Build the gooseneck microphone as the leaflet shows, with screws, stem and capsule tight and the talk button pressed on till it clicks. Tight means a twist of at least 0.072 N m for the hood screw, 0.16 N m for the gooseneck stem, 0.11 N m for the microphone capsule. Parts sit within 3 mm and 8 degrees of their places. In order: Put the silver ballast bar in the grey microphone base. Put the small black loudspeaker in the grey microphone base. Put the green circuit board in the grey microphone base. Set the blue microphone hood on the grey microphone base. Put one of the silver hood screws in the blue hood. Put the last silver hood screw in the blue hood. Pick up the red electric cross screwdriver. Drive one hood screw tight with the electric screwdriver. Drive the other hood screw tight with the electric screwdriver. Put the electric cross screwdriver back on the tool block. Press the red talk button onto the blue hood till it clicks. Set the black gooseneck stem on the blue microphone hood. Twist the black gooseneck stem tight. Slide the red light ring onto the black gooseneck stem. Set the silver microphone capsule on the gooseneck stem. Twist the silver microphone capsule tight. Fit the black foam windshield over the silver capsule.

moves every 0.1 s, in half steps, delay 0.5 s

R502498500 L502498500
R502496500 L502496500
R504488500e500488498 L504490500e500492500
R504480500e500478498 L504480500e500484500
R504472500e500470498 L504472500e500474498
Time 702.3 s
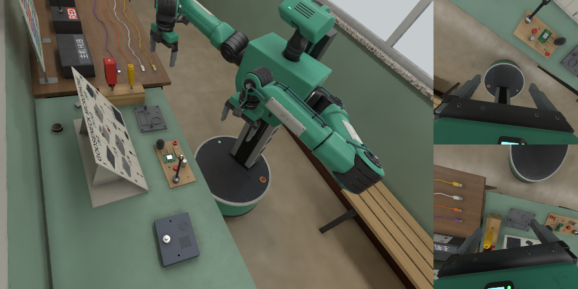C549 R482656482501600500575499434110e479625571 L558657399500600501425500566110e629613339

R504464502e498464498 L504466500e498468498
R502456502e498456498 L502458500e498460500
R502450500e500452498 L502450500e500456500
R504444500e498450496 L504446500e500454502
R504446500e498452496 L504448500e500456500
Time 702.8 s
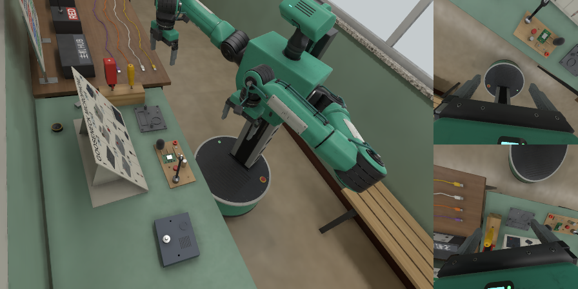C549 R482653482501600500575499434110e479621571 L558654399500600501425500566110e629609339

R502454500e500454498 L502454500e498458500
R502458500e500456498 L502458502e498460500
R502456500e500456498 L502458502e498460500
R504458500e498458498 L504458500e500462500
R504460500e498460498 L504460500e500464498
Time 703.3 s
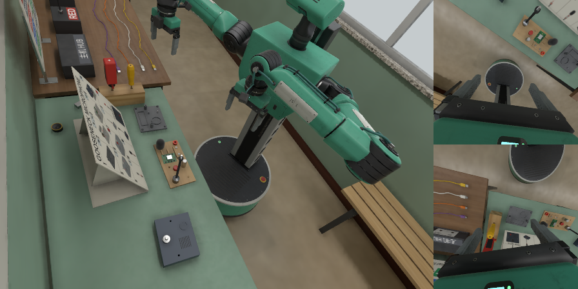C549 R482639482501600500575499434110e479609571 L558641399500600501425500566110e629597339

R504458500e500456498 L504458500e500462500
R504460500e500458498 L502462500e500464500
R504462500e498462498 L504464500e498466500
R502458500e498458498 L504460500e498462498
R502454500e500454498 L502454500e500458500
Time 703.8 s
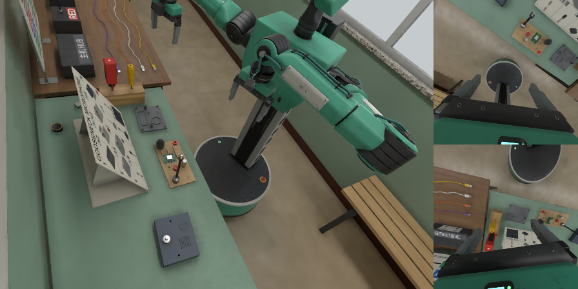C549 R482629482501600500575499434110e479598571 L558630399500600501425500566110e629586339

R504460500e500458498 L504460500e500464500
R504462500e498462498 L504462500e498466500
R504462500e498460498 L504462500e498464498
R502456502e500454498 L502456500e498458500
R504456502e500456500 L504458500e500460500
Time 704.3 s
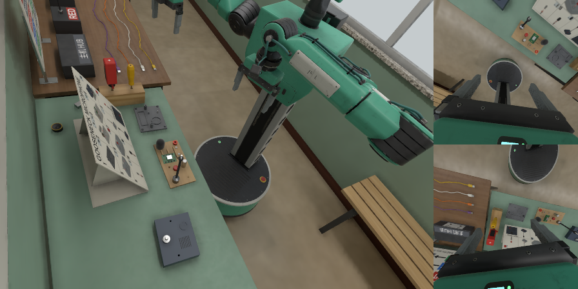C549 R482619482501600500575499434110e479589571 L558620399500600501425500566110e629578339

R504456500e500456498 L504458502e498462500
R504460500e498458498 L504460500e498464500
R502458500e498456498 L502458500e498460500
R504456500e498454498 L502456500e500458500
R504456500e498456498 L504458500e500460500
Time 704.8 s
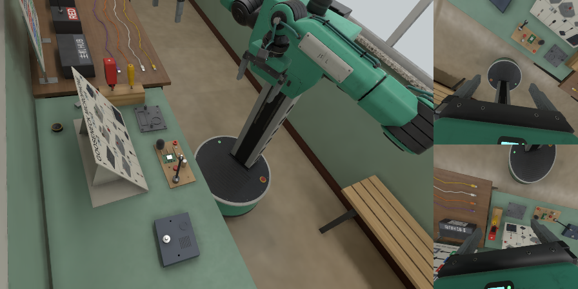C549 R482608482501600500575499434110e479579571 L558609399500600501425500566110e629567339

R504456500e498456498 L504458500e500462500
R504458500e500456498 L504458500e498462500
R504462500e500458498 L504462500e498464500
R504470500e498464500 L504470500e498468498
R504478500e498472500 L504480500e498476498
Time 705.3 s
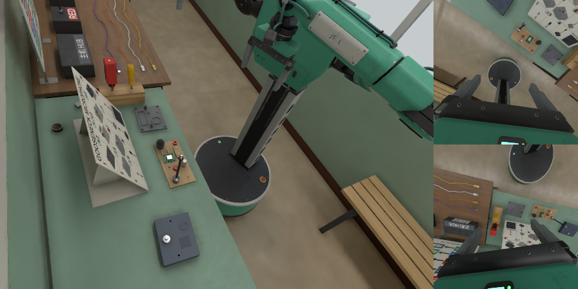C549 R482597482501600500575499434110e479567571 L558598399500600501425500566110e629556339

R504486500e498484498 L504488500
Re500492500
hold
hold
hold
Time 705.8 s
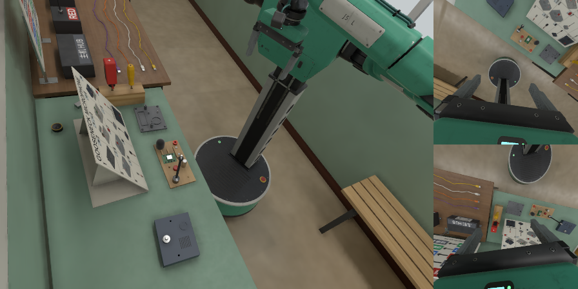C549 R482588482501600500575499434110e479557571 L558589399500600501425500566110e629545339

hold
B502497500
B508489500
B516478500
R492502502 L492500502 B524467500
B530459501
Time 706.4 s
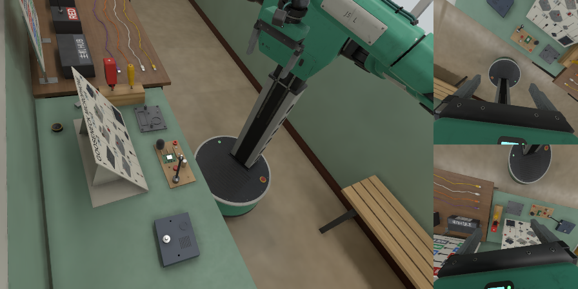C549 R482587482501600500575499434110e479555572 L558588399500600501425500566110e629544339

B534454501
B536452500
B535453500
B531457501
R510496500 B526464501
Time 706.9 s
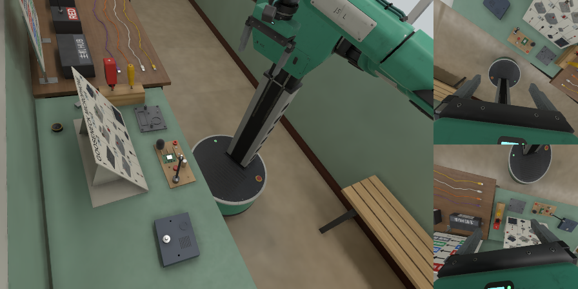C549 R473586482500600500575500434110e469555572 L549588399500600501425499566110e618544340

B519474500
B510486500
hold
hold
hold
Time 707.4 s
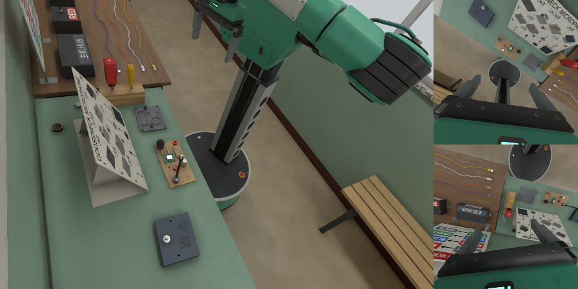C549 R440587485501600500575499434110e438555575 L517588402501600501425500566110e588544343

hold
hold
hold
hold
hold
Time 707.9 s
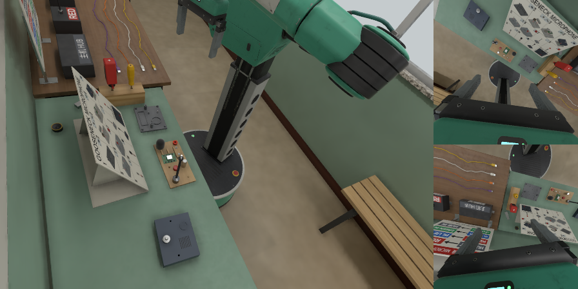C549 R433587486500600500575500434110e429555576 L510588403500600501425499566110e580544344

hold
hold
R490512500500504500460
R476528499500512500460e494522498
R462544499500530500460e492536498
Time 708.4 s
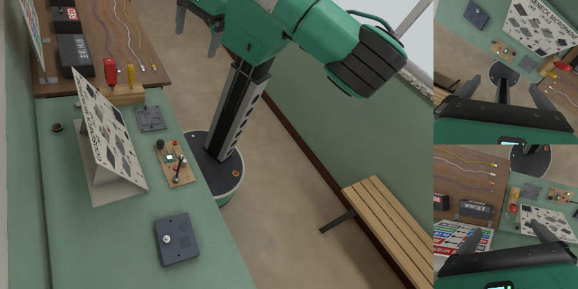C549 R431588486501600500575499434110e429555576 L508588403501600501425500566110e579544344

R450560499500548500500e496534502
R442568497500560502500e498522502
R440570495500564502460e496516498
R444574489500566502460e492510492
R448578481500566502500e486504482
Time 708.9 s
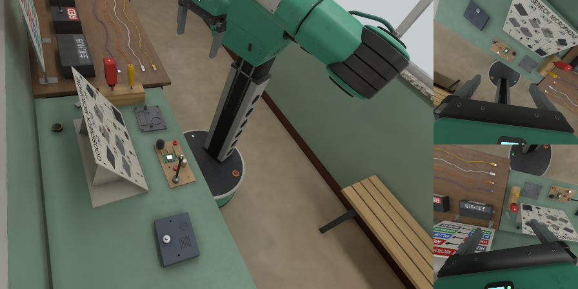C549 R428591486501600500571499429110e428560576 L509588403500600501425500566110e579544344

R455580469498564502500e481498470
R463580461498564502500
R475578449498566502500
R483576444500566502500
R491578444500564502500e467494433
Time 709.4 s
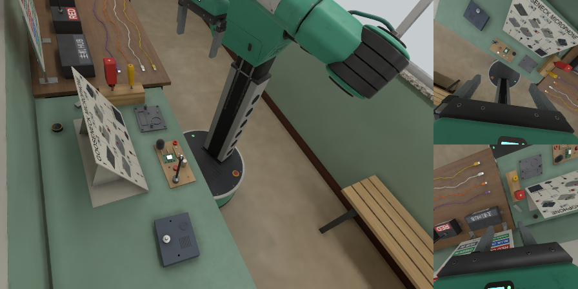C549 R412611484501600501521500402043e427564574 L509588403500600501425500566110e579544344

R497582446498564502500e469506431
R499586454498566502500e473512437
R501590464498566502500e477510440
R501592472498566502500
R501594476498566502500
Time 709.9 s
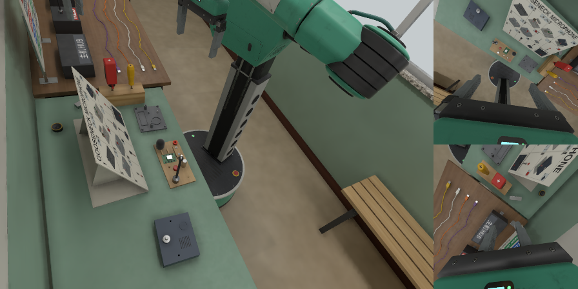C549 R404631474501600501467501406043e421562564 L509588403500600501425500566110e579544344

R502596482498564502500e485542454
R502596486498564500500e487546460
R502596488498566500500
R502596488498566502500
R502596490498564502500
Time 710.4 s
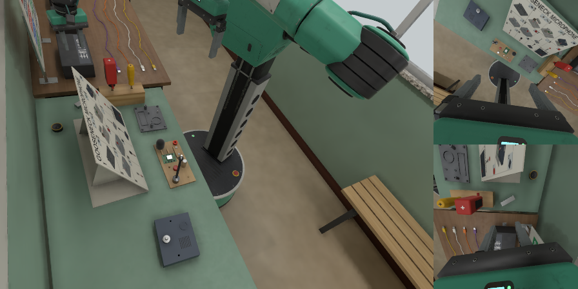C549 R403655463501600501419501442043e414565548 L509588403500600501425500566110e579544344

R502596494498564502500
R502596496498560502500e499548454
R502590498500554502500e501546454
R502568498500540500500e503540464
R502544498498524500500e503528476
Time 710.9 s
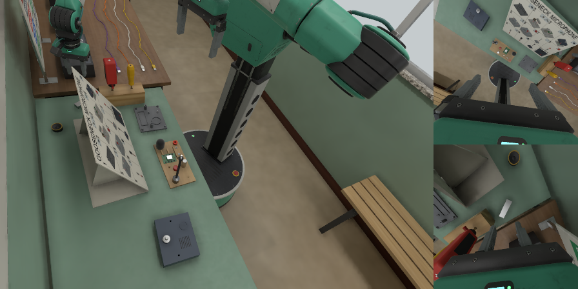C549 R403682459501600500400501499043e411576536 L509588403500600501425500566110e579544344

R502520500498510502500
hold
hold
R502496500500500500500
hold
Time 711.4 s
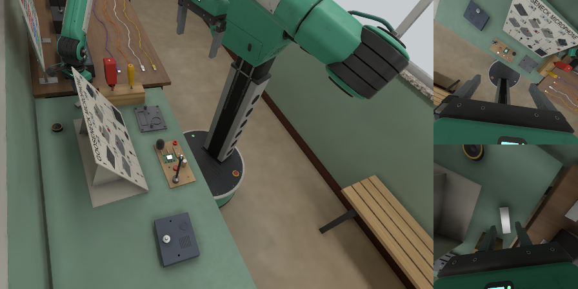C549 R402708459501600500413500550043e411589525 L509588403500600501425500566110e579544344

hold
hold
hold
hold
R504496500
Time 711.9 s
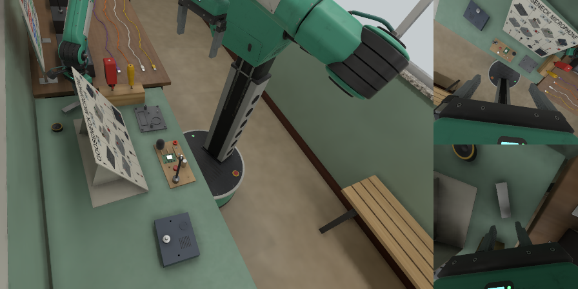C549 R403710459500600500415500552043e412589525 L509588403500600501425500566110e579544344

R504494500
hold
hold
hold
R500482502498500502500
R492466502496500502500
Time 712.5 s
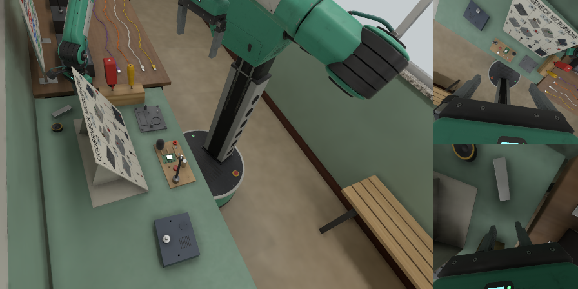C549 R403710458500600500415500552043e412589525 L509588403500600501425500566110e579544344

R464456503492502502500
R434456501488504504500
R422468480484504504500
R433488455484502504500
R472502423484502506500
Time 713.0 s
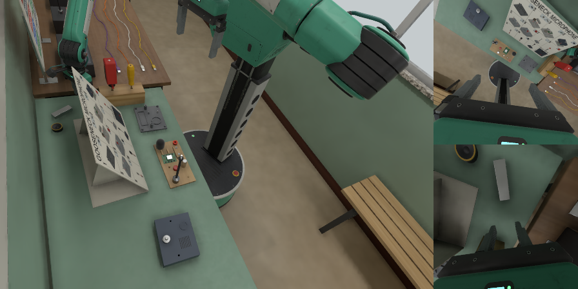C549 R402707459499600499415500552043e411588526 L509588403500600501425500566110e579544344

R510508410484502506500e499516442
R523516432488502504500
R515518464
R506514490496500502500
hold
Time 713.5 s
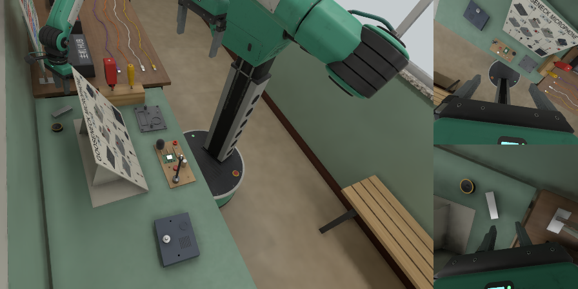C549 R386700452496599486416504554043e411587529 L509588403500600501425500566110e579544344

hold
hold
hold
R504506500
R504516500
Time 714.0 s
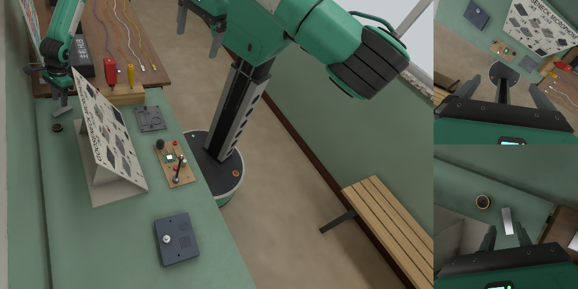C549 R388704440494598479416507554043e412590520 L509588403500600501425500566110e579543344

R502532500
R500544500500500500500
R502542500
R502530500
R502518500
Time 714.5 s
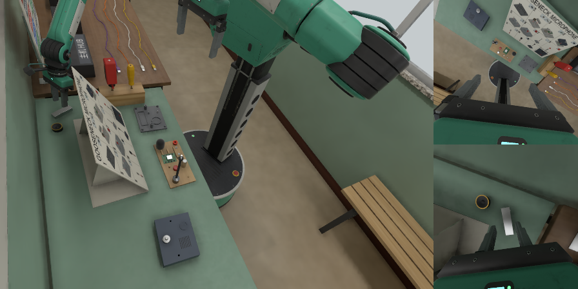C549 R389706440494598479416507554043e412592519 L509588403500600501425500566110e579543344

R502510502
hold
hold
hold
R502498500500500500460
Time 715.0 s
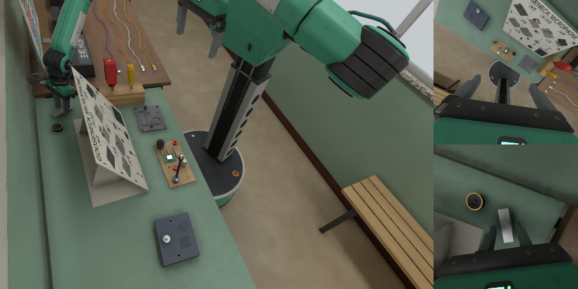C549 R388716440494598479416507554043e413598516 L509588403500600501425500566110e579543344

R504498500500500500460
R504496500500500500460
hold
R502496500
hold
hold
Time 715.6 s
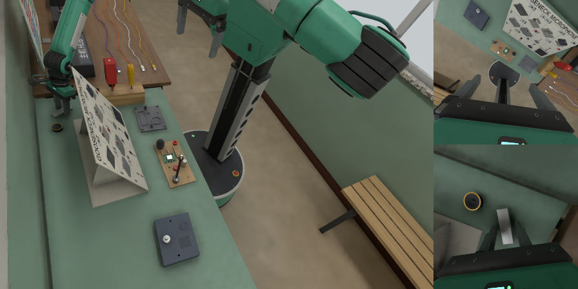C549 R388717440494598479416507554024e414599515 L509588403500600501425500566110e579543344

hold
R502486500
R502472500
R504436502500496500500
R506402504502490500500e487442532
R506378506502486500500e487432538
R508374510504482500500e491436542
R508374518504480498500e497442552
R509376526502480498500e501448556
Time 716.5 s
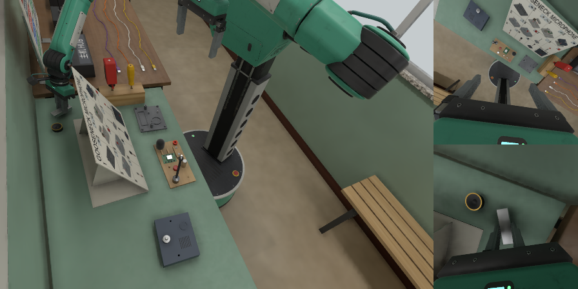C549 R388713440495598479416507554024e413595518 L509588403500600501425500566110e579543344

R515380538502480498500e507452566
R523386551502480498500e511460570
R543398557502480498500
R565414555504480500500
R589430538504480500500
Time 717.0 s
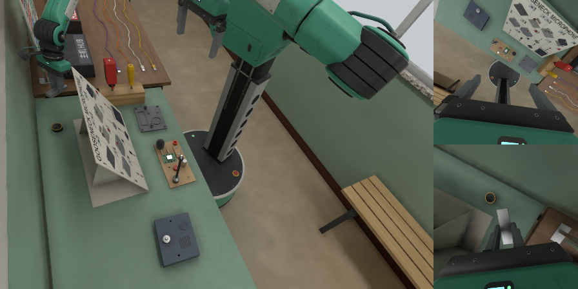C549 R389686442497598480410506543024e411581529 L509588403500600501425500566110e579544344

R608440518502480498500
R618450501502480498500
R620456493502480498500e498484490
R622462487502480498500
R624470483502480496500
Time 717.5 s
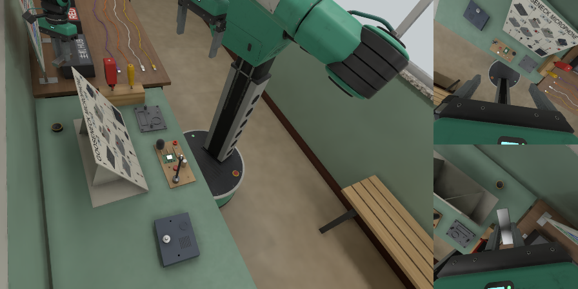C549 R398658455501598482404506526024e415570550 L509588403500600501425500566110e579544344

R624490481502480496500
R620512479500480498500
R608544480500480498500e480508424
R594572482500480498500e480520420
R574594488500480498500e484536422
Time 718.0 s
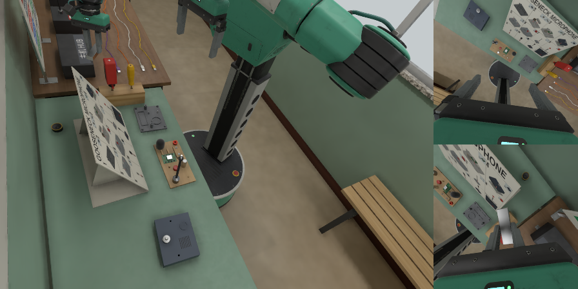C549 R427645455505599484401506508024e416567553 L509588403500600501425500566110e579543344

R558606491500480498500e491552430 Le500506500
R542612495498482498500e497558438
R532616497498482498500e501560444
R522618498498480498500e507566450
R516618498500480498500e509566454
